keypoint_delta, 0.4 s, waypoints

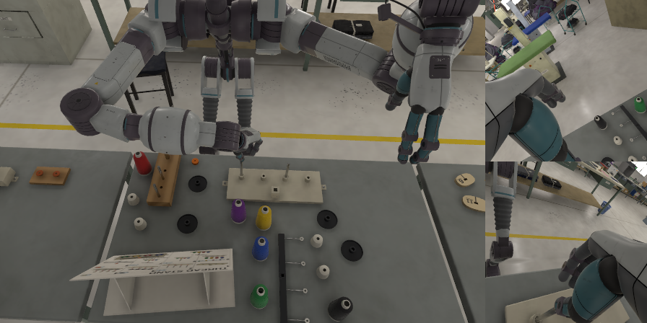R 17 938 705, 0 100 0, 68 0 73, 26, tips 22 35 153, 33 82 154, 9 82 154. L 328 481 429, 0 100 0, 5 0 100, 119, tips 21 14 152, 30 -130 154, 6 -130 154. Base. Camera 1850, 0 81 58, 100 0 0

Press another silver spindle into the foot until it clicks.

R500511501497501496504501502t500499500i500501500m500501500 L500500501501500498501499498 B500500500
